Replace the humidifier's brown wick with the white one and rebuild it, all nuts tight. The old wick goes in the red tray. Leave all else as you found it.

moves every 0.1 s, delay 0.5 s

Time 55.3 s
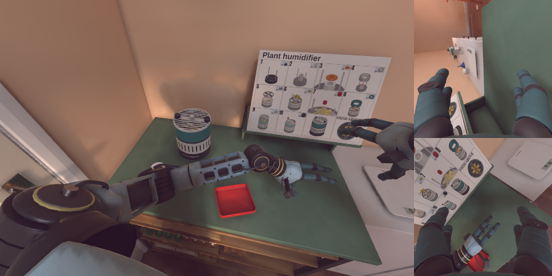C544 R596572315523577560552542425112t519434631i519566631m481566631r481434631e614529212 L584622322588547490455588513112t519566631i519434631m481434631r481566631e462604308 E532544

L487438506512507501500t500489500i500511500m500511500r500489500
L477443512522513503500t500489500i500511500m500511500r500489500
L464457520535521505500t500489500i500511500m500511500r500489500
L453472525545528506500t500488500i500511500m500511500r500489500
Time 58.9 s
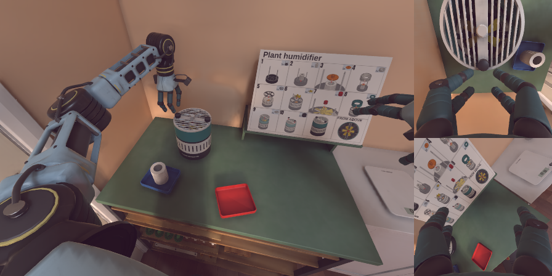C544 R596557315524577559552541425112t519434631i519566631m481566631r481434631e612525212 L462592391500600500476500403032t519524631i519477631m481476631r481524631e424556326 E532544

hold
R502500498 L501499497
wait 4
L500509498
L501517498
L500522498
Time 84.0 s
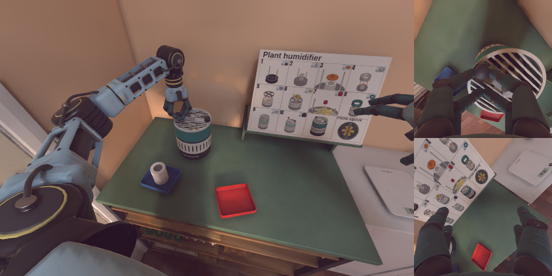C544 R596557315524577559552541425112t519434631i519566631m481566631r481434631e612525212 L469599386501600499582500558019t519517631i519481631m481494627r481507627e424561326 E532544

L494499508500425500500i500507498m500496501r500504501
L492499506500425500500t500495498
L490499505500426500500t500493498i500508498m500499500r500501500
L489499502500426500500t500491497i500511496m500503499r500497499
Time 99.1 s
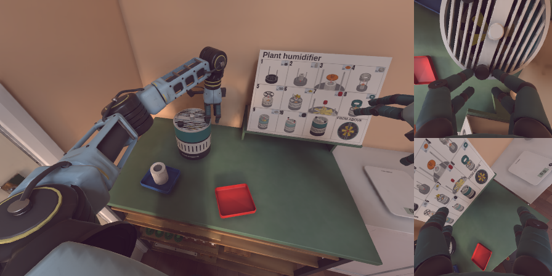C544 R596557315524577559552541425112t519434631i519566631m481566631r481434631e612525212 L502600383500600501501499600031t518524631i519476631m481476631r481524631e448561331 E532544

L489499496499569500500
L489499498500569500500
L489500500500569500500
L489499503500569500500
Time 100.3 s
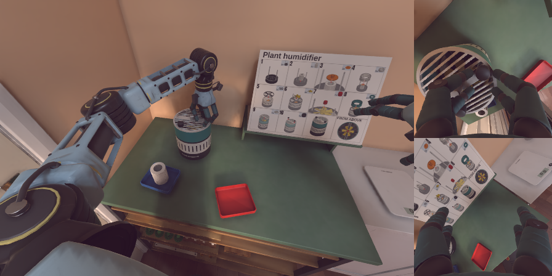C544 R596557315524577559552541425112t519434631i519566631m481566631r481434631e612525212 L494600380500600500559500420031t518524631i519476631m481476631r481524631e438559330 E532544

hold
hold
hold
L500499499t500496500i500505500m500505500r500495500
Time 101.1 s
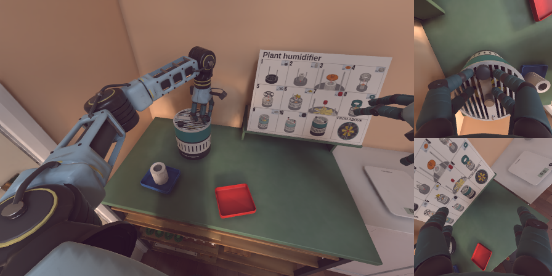C544 R596557315524577559552541425112t519434631i519566631m481566631r481434631e612525212 L493600385500600500461500408031t518524631i519476631m481476631r481524631e440557331 E532544

Lt500496499i500506498m500506498r500494498
Lt500493497i500513495m500511495r500489496
Lt500490496i500516493m500514494r500486494
L499499498500496500500i500515494
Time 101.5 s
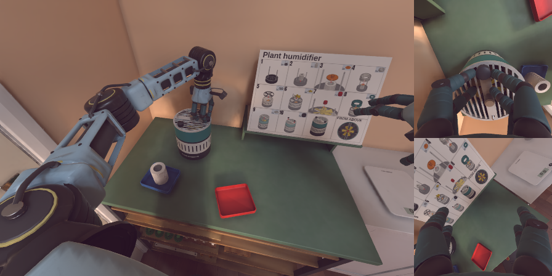C544 R596557315524577559552541425112t519434631i519566631m481566631r481434631e612525212 L493600385500600500461500408023t518520631i519481631m481481631r481519631e441557331 E532544

L499499495500477500500t500490497i500516495m500507498r500493498
L499499491500454500500
L500499489500438500500i500516494m500504499
L502499488500432500500
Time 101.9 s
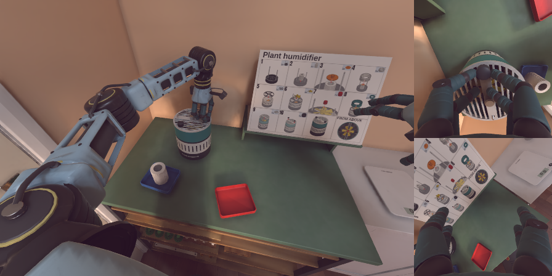C544 R596557315524577559552541425112t519434631i519566631m481566631r481434631e612525212 L493600385500600500462500408020t518519630i519482631m481489628r481511629e441557331 E532544

L504499488500430500500
L506499489500429500500
L508499491500429500500
L510499493500430500500
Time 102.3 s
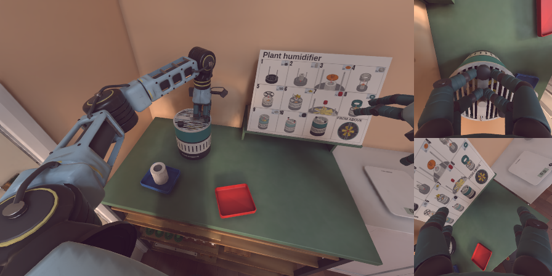C544 R596557315524577559552541425112t519434631i519566631m481566631r481434631e612525212 L493600383500600500494500400019t518518630i519483631m481494627r481507627e440558330 E532544

L511499496500430500500
L512499498500430500500
L512499500500430500500
L511499503500430500500
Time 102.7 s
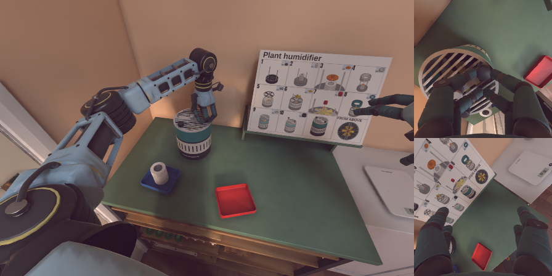C544 R596557315524577559552541425112t519434631i519566631m481566631r481434631e612525212 L495600380500600500570500429019t518518630i519483631m481494627r481507627e438559330 E532544

L510500505501430500500
L508500507501429500500
L507500509501429500500
L504499510500430500500
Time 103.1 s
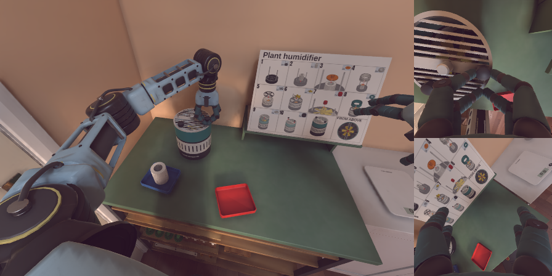C544 R596557315524577559552541425112t519434631i519566631m481566631r481434631e612525212 L498600379500600499600500505019t518518630i519483631m481494627r481507627e440560331 E532544

L502499511500430500500
L500500511500430500500e514503500
L497500511501430500500
L495500510501430500500
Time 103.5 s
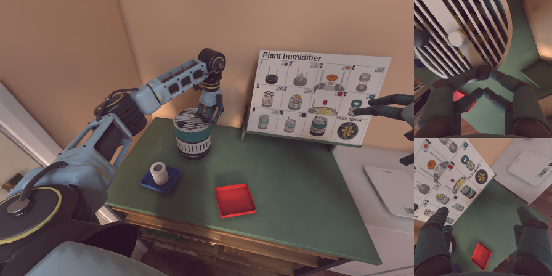C544 R596557315524577559552541425112t519434631i519566631m481566631r481434631e612525212 L501600381500600500563500578019t518517630i519482631m481494627r481507627e444561331 E532544

L493500509501430501500
L491500507500430500500
L489500505500430500500
L488500503500430500500
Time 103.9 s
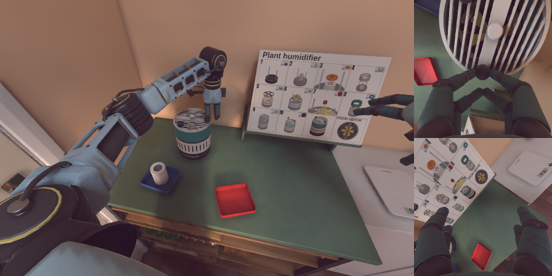C544 R596557315524577559552541425112t519434631i519566631m481566631r481434631e612525212 L502600384500600499483501599019t518517630i519482631m481494627r481507627e449561331 E532544

L488500500500429501500
L489500498500433501500
L492500498500453500500
L496500498500476500500
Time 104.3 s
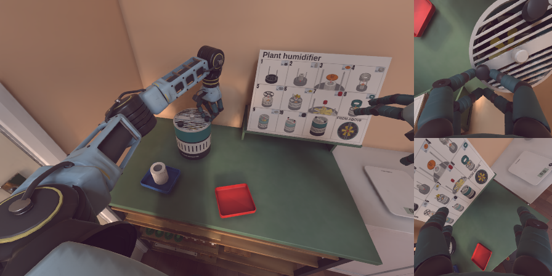C544 R596557315524577559552542425112t519434631i519566631m481566631r481434631e612525212 L500600387500600500415500553019t518517630i519482631m481494627r481507627e450561331 E532544

hold
L499500499
hold
Lt500493498i500513495m500503498r500497498
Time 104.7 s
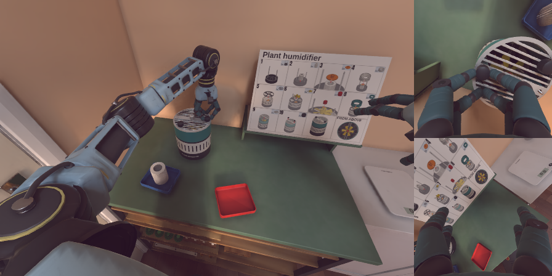C544 R596557315524577559552541425112t519434631i519566631m481566631r481434631e612525212 L496600388500600500404500474019t518517630i519482631m481494627r481507627e448563331 E532544

L499500499501501500500t500498500i500504499m500501500r500499500
Lt500501500i500499500m500499500r500501500
L499500499500502500500t500503500i500497500m500497500r500503500
L500500499500505500500t500505500i500495500m500495500r500505500
L504499500500524500500t500507500i500494500m500488502r500512502
L507499500500544500500t500503500m500487503r500512503
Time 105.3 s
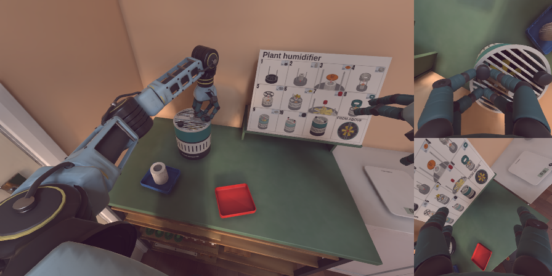C544 R596557315524577559552541425112t519434631i519566631m481566631r481434631e612525212 L496600388500600500407500462019t518517630i519482631m481494627r481507627e448563331 E532544

L510499499500561500500i500499500m500489503r500510503
L511499497500567500500m500493502r500507502
L510499495500570500500
L509499494500570499500
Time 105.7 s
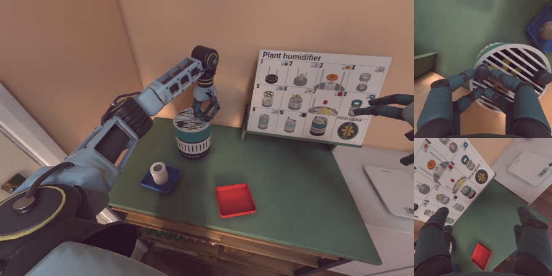C544 R596557315524577559552541425112t519434631i519566631m481566631r481434631e612525212 L496600388500600500407500464026t518521631i519479631m481491627r481509628e448563331 E532544

L508498492500570499500
L506499490500570499500m500499500
L504499488500570500500
L501499487500570500500
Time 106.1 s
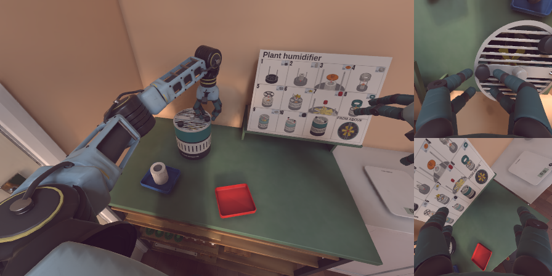C544 R596557315524577559552541425112t519434631i519566631m481566631r481434631e612525212 L499600388500600500403500525032t518524631i519475631m481478631r481521631e450562331 E532544

L499499487500571500500
L497499488500571500500
L495500489500570500500
L493499490500570500500
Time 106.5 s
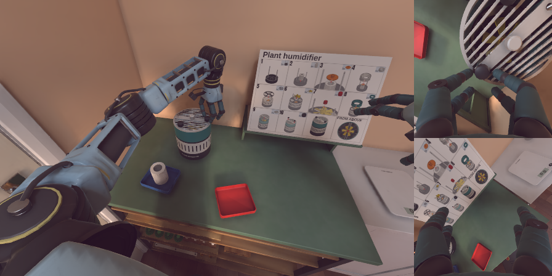C544 R596557315524577559552541425112t519434631i519566631m481566631r481434631e612525212 L502600386500600500455501589032t518524631i519476631m481477631r481523631e450561331 E532544

L491499492500570500500
L490499493500570500500
L489499496500570500500
L488499498499570500500
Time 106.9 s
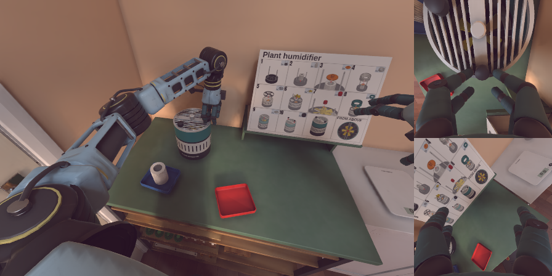C544 R596557315524577559552541425112t519434631i519566631m481566631r481434631e612525212 L502600382500600500537500593032t518524631i519476631m481476631r481523631e447560331 E532544

L488500500499570500500
L489500502500570500500
L490499505500570500500
L492499506500570500500
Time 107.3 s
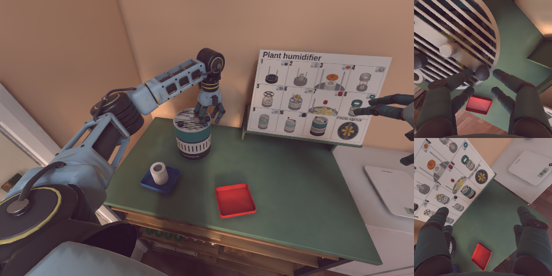C544 R596557315524577559552541425112t519434631i519566631m481566631r481434631e612525212 L500600379499600500594500534032t518524631i519476631m481476631r481523631e442560331 E532544

L493499508500570500500
L496499509500571500500
L498499510500571500500
L500499509500567500500
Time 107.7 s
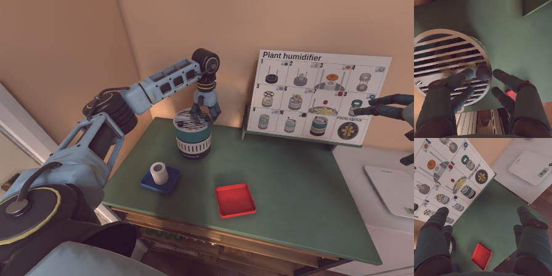C544 R596557315524577559552541425112t519434631i519566631m481566631r481434631e612525212 L496600379499600500588500452032t518524631i519476631m481476631r481523631e438559330 E532544

L501499506500547500500
hold
hold
hold
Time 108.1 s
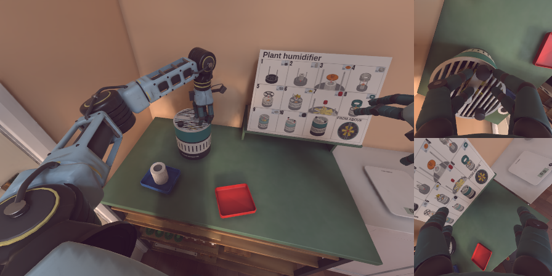C544 R596557315524577559552541425112t519434631i519566631m481566631r481434631e612525212 L493600382500600500522500403032t518524631i519476631m481476631r481524631e438558330 E532544

hold
Lt500496500i500505500m500505500r500495500
hold
Lt500496500i500505500m500505500r500495500
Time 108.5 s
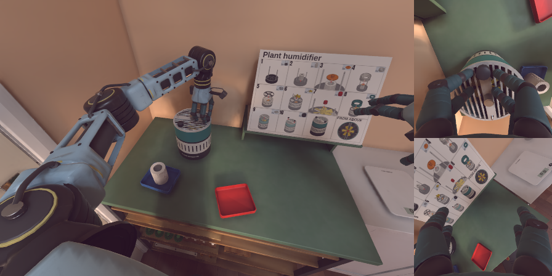C544 R596557315524577559552541425112t519434631i519566631m481566631r481434631e612525212 L493600385500600500462500408032t518524631i519476631m481476631r481524631e440557331 E532544

Lt500496500i500505500m500505500r500495500
Lt500496500
Lt500499500i500504499m500503499r500497499
L499500499t500495498i500510497m500508497r500492497
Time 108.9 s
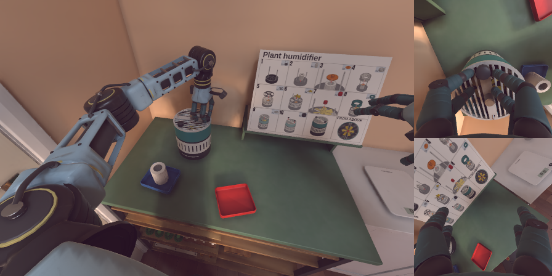C544 R596557315524577559552541425112t519434631i519566631m481566631r481434631e612525212 L493599385500600500461500408028t518522631i519478631m481478631r481522631e440557331 E532544

Lt500491496i500516493m500513494r500486494
L499500498500497500500m500512495
L499499495500477500500t500489496i500517493m500509496r500490496
L498499491500454500500i500516494m500505498r500495498
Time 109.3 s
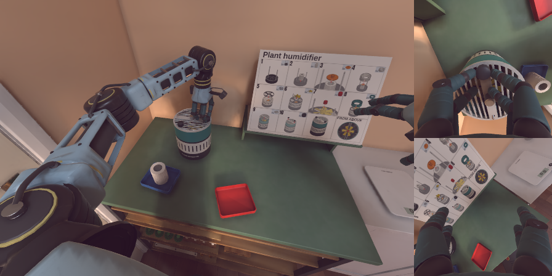C544 R596557315524577559552541425112t519434631i519566631m481566631r481434631e612525212 L493599385500600500461500408022t518519631i519481631m481483631r481516631e440557331 E532544

L499499489500437500500
L501499488500431500500t500490497
L504499488500430500500
L506499489500430500500
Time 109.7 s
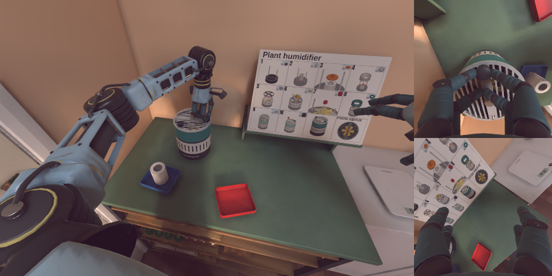C544 R596557315524577559552541425112t519434631i519566631m481566631r481434631e612525212 L493600385500600500463500407019t518518630i519483630m481493627r481506627e440557331 E532544

L508499491500430500500
L509499493500430500500
L510499495500430500500
L511499498500430500500
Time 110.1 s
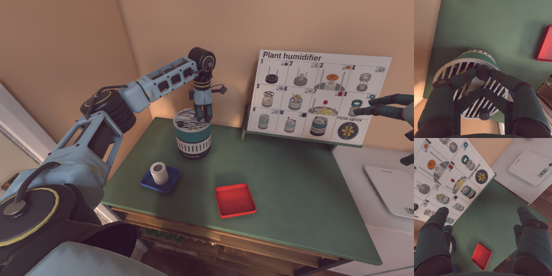C544 R596557315524577559552541425112t519434631i519566631m481566631r481434631e612525212 L493600382500600500534500406019t518518630i519483630m481493627r481506627e438558330 E532544

L511499500500429500500
L510499502500429500500
L509499505501429500500
L508499507501430500500
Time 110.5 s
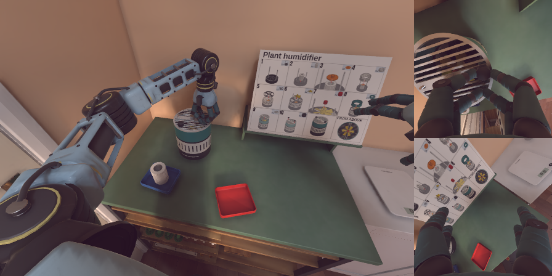C544 R596557315524577559552541425112t519434631i519566631m481566631r481434631e612525212 L496600379500600500593500463019t518518630i519483631m481493627r481506627e439559330 E532544

L506499508501430500500
L504499509500430500500
L502499510500430500500
L499499511500430500500
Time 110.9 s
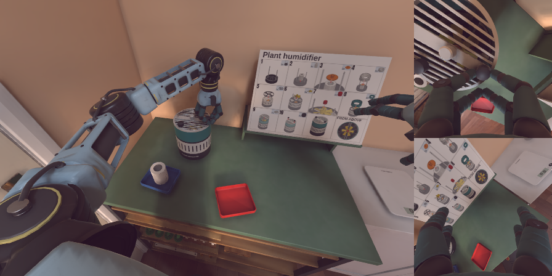C544 R596557315524577559552541425112t519434631i519566631m481566631r481434631e612525212 L500599379500600499589500545019t518518630i519482631m481493627r481506627e442560331 E532544

L497499510500430500500
L495499509500430500500e510504500
L493499508500430501500
L491499507500430501500
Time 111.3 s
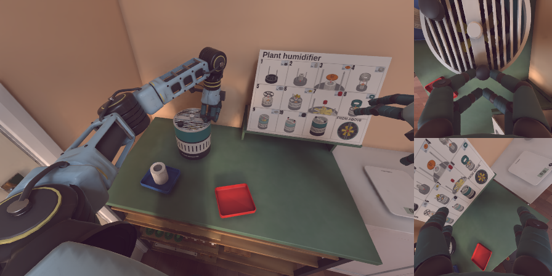C544 R596557315524577559552541425112t519434631i519566631m481566631r481434631e612525212 L502599382500600499526501597019t518517630i519482631m481493627r481506627e446560331 E532544

L490499505501430501500
L488499502501430500500
L488499500501430500500i499518493
L488499498500434500500
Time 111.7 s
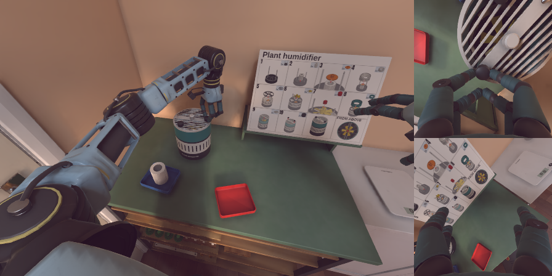C544 R596557315524577559552541425112t519434631i519566631m481566631r481434631e612525212 L501599386501600499445501583019t518517630i519482631m481493627r481506627e449561331 E532544

L492499498500453500500
hold
L498499499500492500500
L499499499
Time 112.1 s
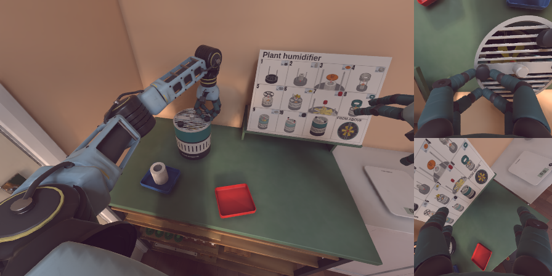C544 R596557315524577559552541425112t519434631i519566631m481566631r481434631e612525212 L498599388500600500401500514019t518517630i519482631m481493627r481506627e449562331 E532544

hold
hold
L499499499500501500500t500493498i500513495m500504499r500496499
Lt500498500i500505499m500501500r500499500
